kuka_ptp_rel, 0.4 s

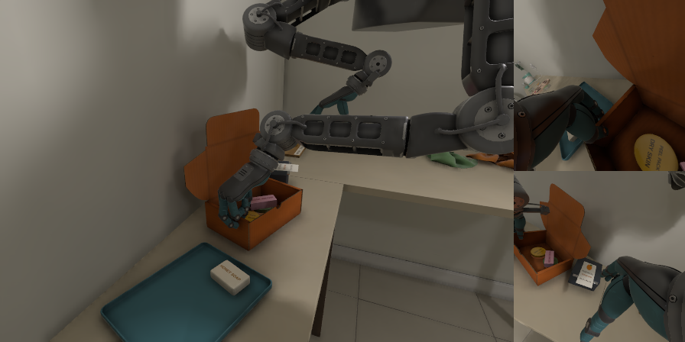R joints 68 -7 -139 135 -143 115 7, 133 -54 196, 6 12 -99, 89 -46 0, 96, tips 15 -12 123, 21 106 124, 4 106 125, -13 107 122. L joints -6 21 -31 102 -19 -69 67, 432 200 68, 0 0 -100, -90 -44 0, 5, tips 18 -36 125, 24 -58 126, 6 -54 125, -10 -40 59. Torso joints 554. Base. Camera 454 733 419, -12 -91 -40, -99 13 0

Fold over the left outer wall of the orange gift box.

L: PTP_REL {A1 3.28, A2 5.20, A3 -2.91, A4 -0.80, A5 9.44, A6 8.80, A7 -11.90}
L: GRIP(0.0)
L: SET_thumb({thumb_x -1.1, thumb_y -0.6, thumb_z 0.4})
L: SET_ring({ring_x 0.0, ring_y -0.6, ring_z -1.1})
